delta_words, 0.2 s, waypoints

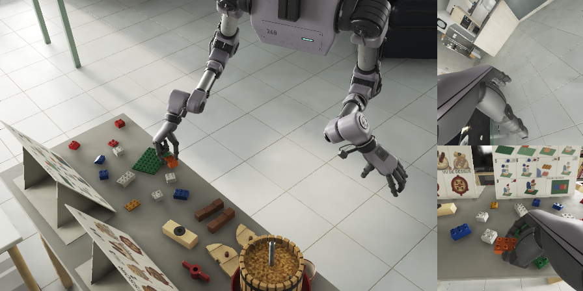R -238 1174 1307, 27 82 -50, -92 8 -38, 13, tips 14 27 124, 22 66 125, 5 44 65, -12 41 57, -27 39 53. L 461 1101 1074, 15 98 12, -73 3 69, 96, tips 15 12 123, 26 -105 124, 5 -106 125, -16 -106 122, -40 -102 103. Base. Camera 1212, -3 65 76, 100 5 0

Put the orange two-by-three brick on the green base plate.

R left 13 up 3 away 4 cw 9 close 13t505521494i498479493m500501498r500501499l500500499 L right 0
